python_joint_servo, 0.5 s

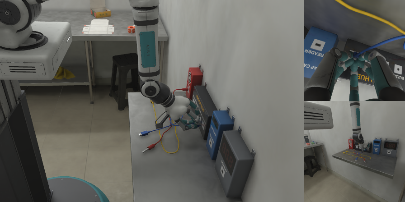R joints 1 60 115 -2 -43 -56, 650 -5 867, 74 1 -67, 36 84 41, 7, tips 0 -16 145, 17 4 145, 6 9 142, -5 6 140, -6 -6 140. Torso joints 825. Camera 398 -819 1511, 8 83 -55, 100 -6 4
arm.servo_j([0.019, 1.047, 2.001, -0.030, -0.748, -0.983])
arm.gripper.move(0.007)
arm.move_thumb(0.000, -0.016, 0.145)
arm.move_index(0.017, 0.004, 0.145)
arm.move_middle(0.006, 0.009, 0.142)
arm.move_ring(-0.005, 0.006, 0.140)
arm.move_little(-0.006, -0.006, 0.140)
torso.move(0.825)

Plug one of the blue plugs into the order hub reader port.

arm.servo_j([0.011, 1.060, 1.962, -0.006, -0.716, -0.995])
arm.gripper.move(0.000)
arm.move_thumb(0.000, 0.000, 0.134)
arm.move_index(-0.004, -0.006, 0.135)
arm.move_middle(-0.002, -0.003, 0.133)
arm.move_ring(0.002, -0.003, 0.133)
arm.move_little(0.003, 0.002, 0.134)
